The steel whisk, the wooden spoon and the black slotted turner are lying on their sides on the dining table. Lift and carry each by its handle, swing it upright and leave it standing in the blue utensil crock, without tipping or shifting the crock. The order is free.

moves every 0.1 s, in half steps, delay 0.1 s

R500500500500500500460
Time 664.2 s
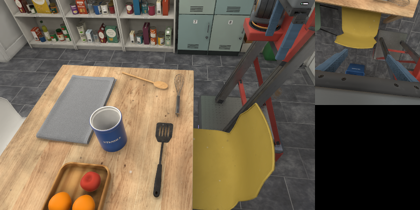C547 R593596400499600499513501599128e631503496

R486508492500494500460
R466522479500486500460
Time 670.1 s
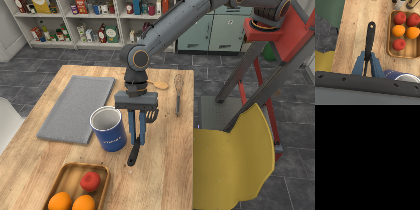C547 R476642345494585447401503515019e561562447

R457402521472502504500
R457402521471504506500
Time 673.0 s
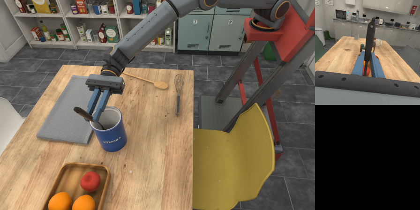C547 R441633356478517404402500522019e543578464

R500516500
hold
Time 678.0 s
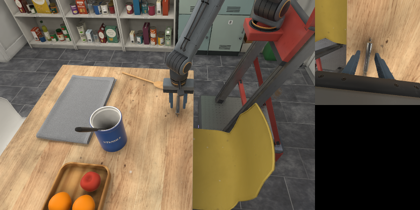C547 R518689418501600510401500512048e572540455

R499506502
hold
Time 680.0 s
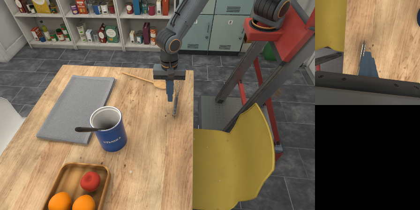C547 R505664411501599485401503512000e575530468

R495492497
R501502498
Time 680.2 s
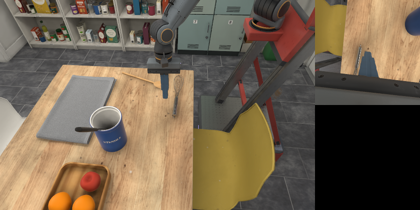C547 R503662410501598480401503512000e575530469

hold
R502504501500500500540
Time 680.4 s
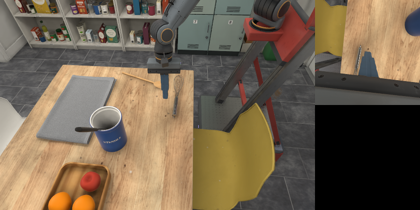C547 R503662410501598480401503512000e575530469

R511518509504502500540
R522536513510502499540
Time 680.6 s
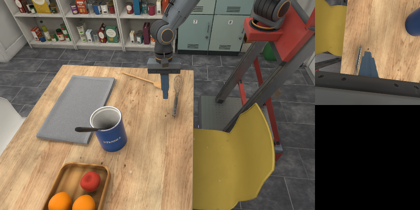C547 R504663411501598481401503513000e575530468

R534554518514504499540
R536564522516506500540
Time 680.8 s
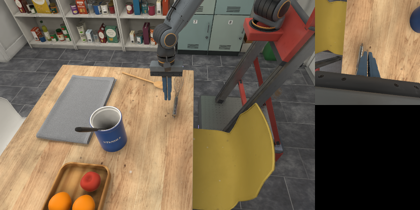C547 R507669412501599486401503514025e575531466

R536568522514504499523
R529568518512502500500
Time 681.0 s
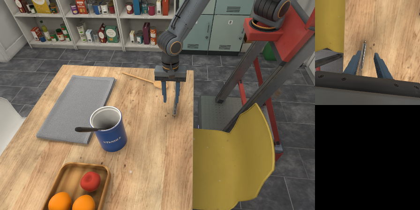C547 R511677415501600492401502516048e574533464

R521562512507502500500
R511552504504502500500
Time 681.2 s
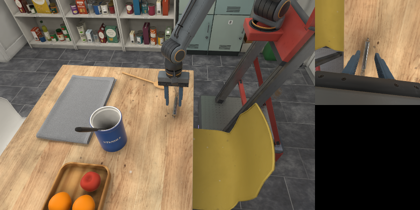C547 R514684416501600495401501517048e572536462

R504542500
R503528499
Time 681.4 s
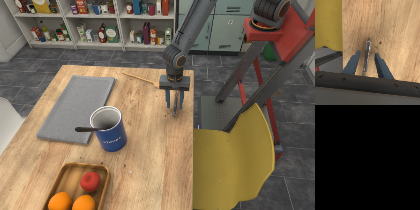C547 R514689416500600496401501517048e571539460

R500512500
R500504500
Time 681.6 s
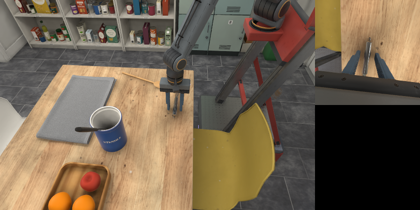C547 R514690416500600496401501517048e570540459

hold
hold
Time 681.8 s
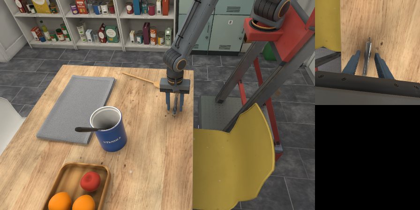C547 R514690416500600496401501517048e570540459

R502498501500500500460
R500498500500500500460
R500500500500500500460
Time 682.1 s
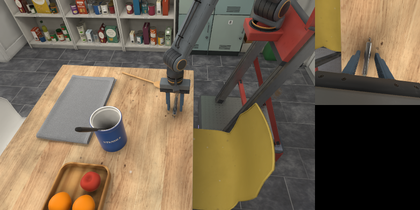C547 R514690416500600496401501517045e570540459

R500500500500500500460
R500500500500500500477
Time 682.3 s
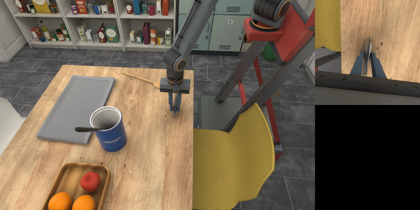C547 R514690416500600496401501517020e570540459

hold
R498492499
R495468497496500500500
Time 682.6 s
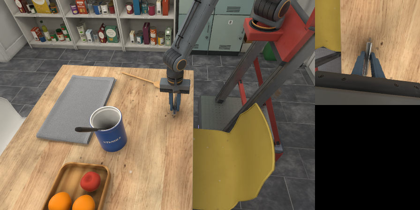C547 R514690416500600496401501517019e570539459

R486440492491500499500
R469416481483498501500
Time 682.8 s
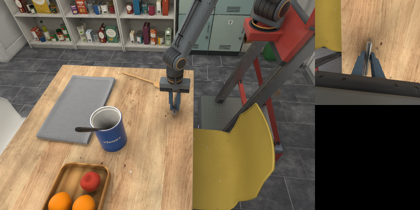C547 R513686416500600494401501517019e572536462

R454406472474498501500
R445404467467498501500
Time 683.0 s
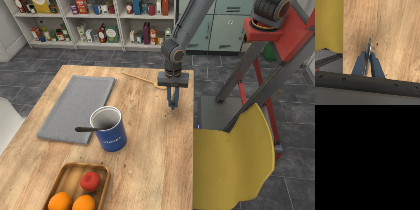C547 R509676413500599486401502516019e574532466

R442406465466496503500
R441404467463496503500
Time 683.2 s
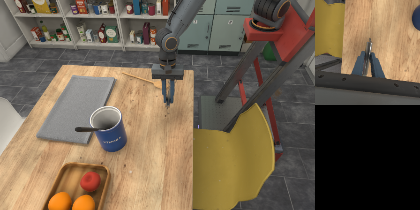C547 R503666409500596474401504515019e574530471

R441406467461496502500
R441406469461496502500
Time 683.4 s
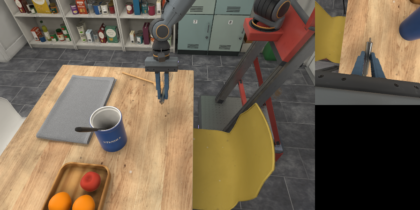C547 R497655406500592461401505513019e573529475

R444408469460496504500
R448410471460498504500
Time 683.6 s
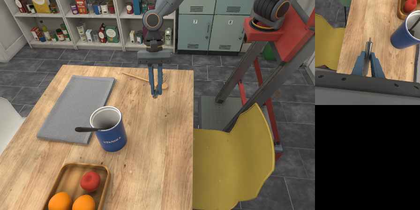C547 R491645402500585448401506510019e572529478

R448412473460498504500
R448412473462496505500
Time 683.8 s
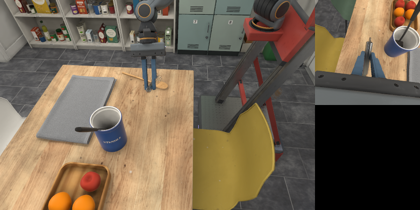C547 R485635399499577436401506508019e570529480

R448412473462496505500
R452416476462498505500
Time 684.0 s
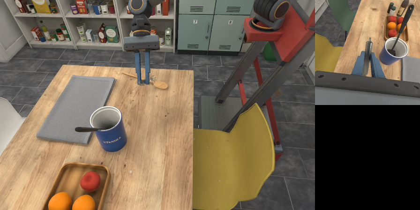C547 R480625396499567426400505505019e568531482

R451418480459498506500
R454420479459498506500
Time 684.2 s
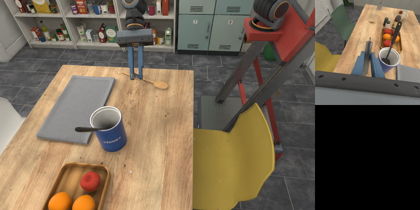C547 R474616393499556417400504504019e565533483

R456424480462498505500
R458424481461498507500
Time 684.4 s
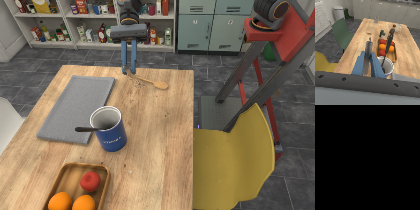C547 R469607391499543410400503502019e562536484

R458428484461498507500
R458434484461498507500
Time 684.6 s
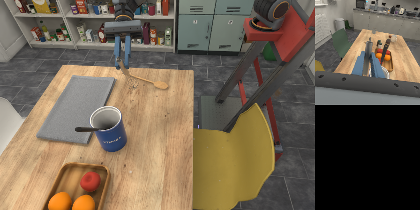C547 R465599389499529404400501501019e558540484

R461440483461498507500
R462450486461498507500
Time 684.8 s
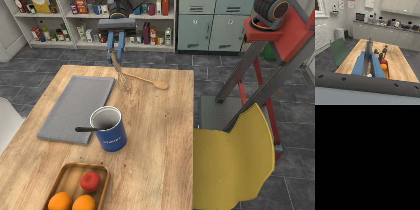C547 R460592387500515401400498500019e554545484

R463460487461498507500
R464476485462500505500
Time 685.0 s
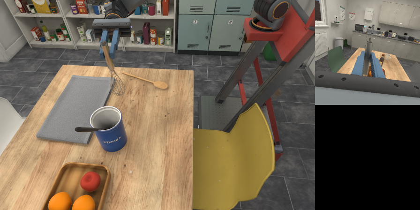C547 R456587386501501400400495499019e550551483

R469492486462500505500
R476514490470500503500
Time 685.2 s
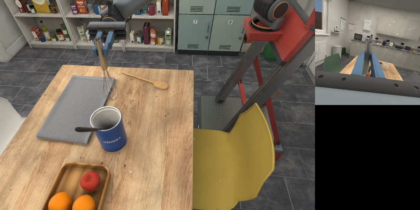C547 R453585384502487401400494499019e546559481

R484528495480500502500
R495518497
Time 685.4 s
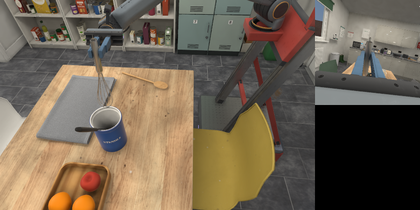C547 R450587383502477403400492500019e543565479

R499508497497500501500
hold
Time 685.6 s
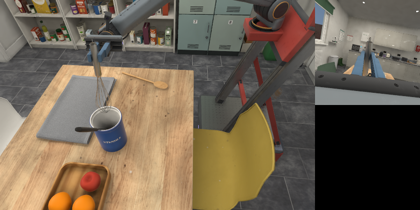C547 R450588383502475403400492500019e542567479

R500500500
R502504501
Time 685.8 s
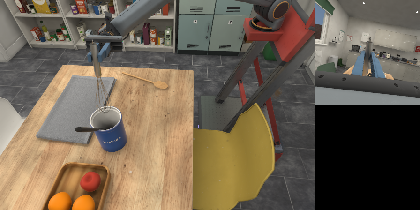C547 R450589383502475403400492500019e542567479

R500526500
R500550500
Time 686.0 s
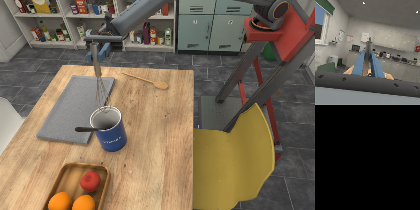C547 R450589383502475403400492500019e542568479

R502572501
R502584504
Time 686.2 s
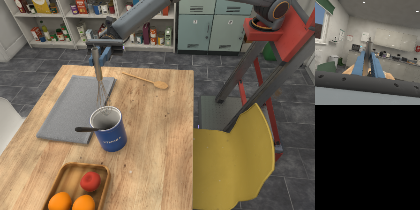C547 R450596383502475403400492500019e540572479

R501586503
R501578503
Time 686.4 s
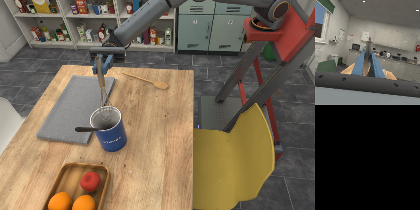C547 R450606383502475403400492500019e538577478

R502564504
R501554503
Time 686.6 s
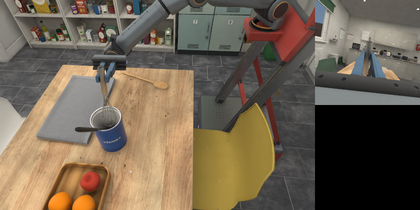C547 R450614384502475403400492500019e537582478

R502548501
R502548501
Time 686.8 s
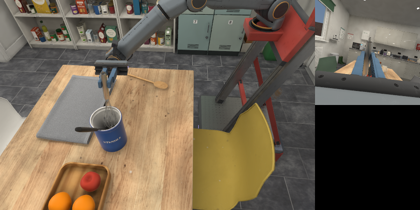C547 R450619384502475403400492500019e536586478

R502544501
R502542501498500499500
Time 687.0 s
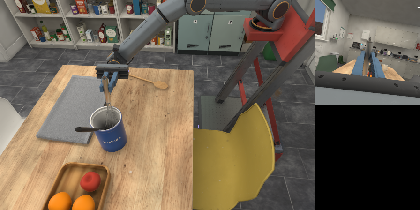C547 R450624384502475403400492500020e536589478

R502532501
R500522500
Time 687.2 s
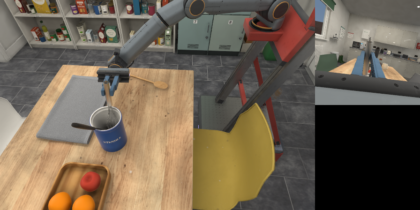C547 R451629384502474403400492500019e535592478

R500512500
hold
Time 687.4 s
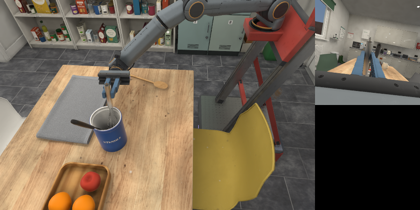C547 R451631384502474403400492500019e535593478

hold
R500500500500500500527
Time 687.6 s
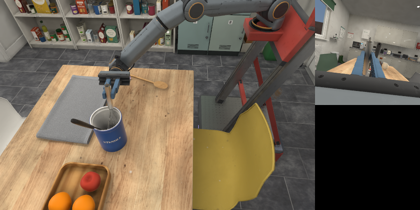C547 R451631384502474403400492500019e535593478

hold
hold
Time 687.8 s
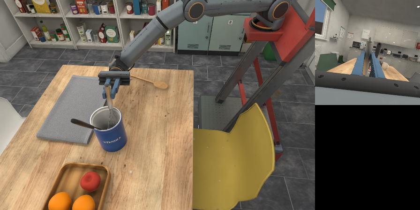C547 R451631384502474403400492500030e535593478

hold
hold
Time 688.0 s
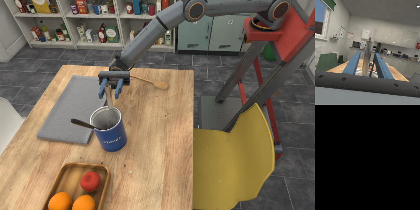C547 R451631384502474403400492500046e535593478

hold
R501498505
R502498532502500501500
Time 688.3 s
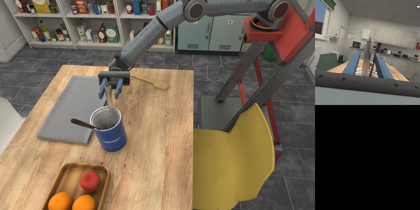C547 R451631385502474403400492500046e535593478

R502498559507498504500
R505508578517494510500
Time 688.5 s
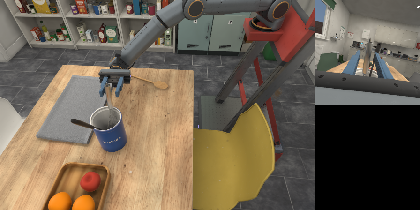C547 R451631391503476403400491499046e534590481

R509522582526490516500
R508526580530488516500
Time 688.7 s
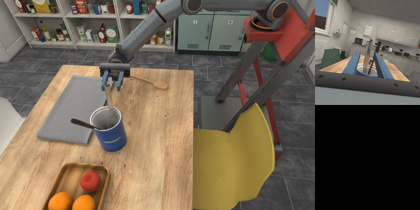C547 R451633400507486401401485495046e534587487

R509530571532488517500
R509530566534488518500
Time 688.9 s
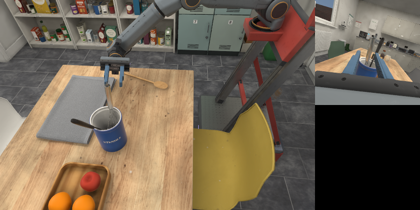C547 R452636408512498401403480489046e534584492

R509528562532486517500
R509526562532486517500
